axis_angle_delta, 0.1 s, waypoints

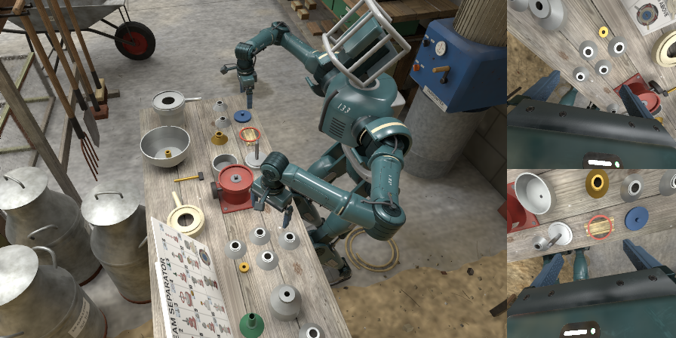R 370 -300 974, -1 1 -100, 0 -100 -1, 110. L 442 300 981, 2 0 -100, 57 -82 1, 110. Base. Camera 654 885 1854, -18 -65 -74, -97 25 1

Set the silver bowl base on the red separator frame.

right position: 0.0 0.0 -1.1; rotation: 0.95 -0.03 -0.31 0.3
left position: 0.0 0.0 -1.1; rotation: -0.20 0.73 -0.65 0.3
base: -0.1 0.0 0.0
